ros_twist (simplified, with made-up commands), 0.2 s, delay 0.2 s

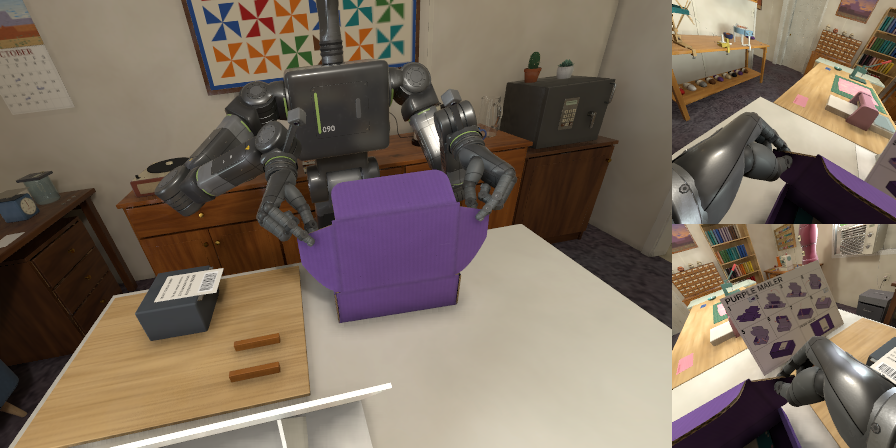R 532 -147 189, 57 52 -64, 67 -74 0, 0, tips 14 38 124, 17 51 126, 6 44 63, -10 41 57, -22 41 52. L 545 143 189, 53 -56 -64, -73 -68 -1, 0, tips 13 -41 123, 17 -53 125, 6 -44 64, -10 -41 57, -21 -41 52. Base. Camera 976 -146 458, -87 9 -49, 16 98 -10

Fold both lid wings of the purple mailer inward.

right_twist: {linear: {x: -0.040, y: 0.048, z: 0.002}, angular: {x: 0.01, y: -0.01, z: -0.25}}
right_gripper: {position: 0.000}
right_thumb: {thumb_x: 0.009, thumb_y: 0.019, thumb_z: -0.019}
right_index: {index_x: 0.011, index_y: -0.028, index_z: -0.025}
right_middle: {middle_x: 0.000, middle_y: 0.000, middle_z: 0.000}
right_ring: {ring_x: -0.004, ring_y: 0.010, ring_z: -0.005}
right_little: {little_x: 0.000, little_y: 0.000, little_z: 0.000}
left_twist: {linear: {x: -0.042, y: -0.044, z: 0.002}, angular: {x: -0.01, y: -0.01, z: 0.22}}
left_gripper: {position: 0.000}
left_thumb: {thumb_x: 0.008, thumb_y: 0.002, thumb_z: 0.002}
left_index: {index_x: 0.003, index_y: 0.004, index_z: -0.005}
left_middle: {middle_x: 0.000, middle_y: -0.005, middle_z: -0.003}
left_ring: {ring_x: 0.002, ring_y: -0.009, ring_z: -0.004}
left_little: {little_x: 0.000, little_y: 0.000, little_z: 0.000}
cmd_vel: {linear: {x: 0.000, y: 0.000}, angular: {z: 0.00}}
